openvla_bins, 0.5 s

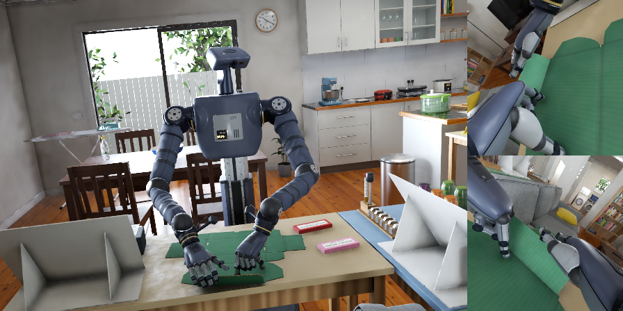R -66 402 1214, 35 94 2, 25 -7 -97, 0, tips 65 96 80, 23 82 106, 5 84 111, -13 78 106, -32 68 91. L 48 382 1260, 8 98 20, 80 -19 58, 66, tips 14 11 123, 15 -96 126, 6 -45 63, -10 -43 56, -22 -42 51. Base. Camera 659, -9 -97 -21

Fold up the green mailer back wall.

113 103 107 136 123 136 0 128 128 128 129 128 127 128 128 128 128 128 128 128 128 128 128 128 128 128 128 128 134 128 129 128 128 127 128 128 128 130 128 129 130 129 129 130 128 128 128
